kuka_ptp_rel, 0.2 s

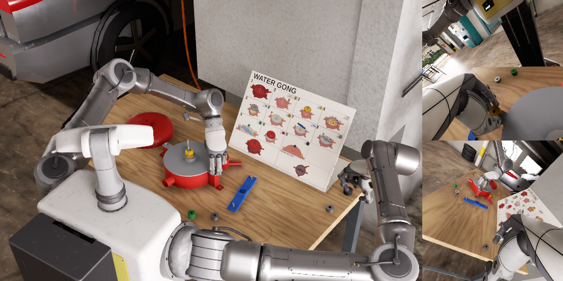R joints 47 79 -33 99 112 -73 -39, 613 -401 174, 0 1 -100, 39 92 0, 24, tips 15 23 122, 17 78 124, 7 47 80, -11 44 72. L joints 99 39 -126 72 -14 67 56, 605 76 80, 1 -1 -100, 73 68 0, 18, tips 16 -34 134, 26 -68 135, 7 -68 136, -11 -47 60. Torso joints 676. Base. Camera -534 -661 1273, 66 43 -62, 52 -85 -3

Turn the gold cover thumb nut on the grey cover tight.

R: PTP_REL {A1 0.04, A2 -0.03, A3 -0.03, A4 0.04, A5 -0.06, A6 0.00, A7 0.08}
L: PTP_REL {A1 -0.40, A2 -6.66, A3 0.97, A4 -9.42, A5 -7.90, A6 14.73, A7 -16.28}
L: GRIP(2.9)
